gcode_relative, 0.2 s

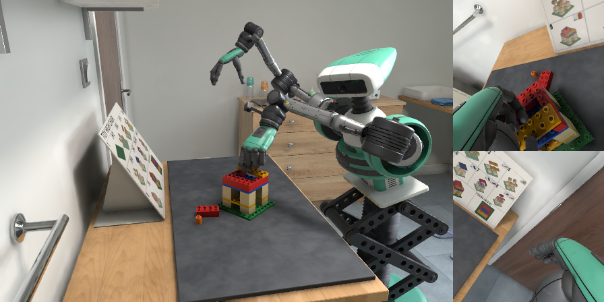R 542 -278 310, 0 -1 -100, 100 0 0, 96, tips 15 -12 123, 21 106 124, 4 106 125, -13 107 122, -28 104 102. L 559 201 113, 0 0 -100, -79 -62 0, 11, tips 17 -28 107, 18 -64 108, 6 -43 74, -10 -40 66, -21 -39 60. Base. Camera 804 1152 513, -16 -93 -32, -98 18 -1

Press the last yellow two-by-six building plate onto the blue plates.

T2 G91 G1 X0.0 Y0.0 Z0.0 A0.0 B0.0 C0.0 S13.2
T2 M100 (index) -0.2 -1.3 0.5
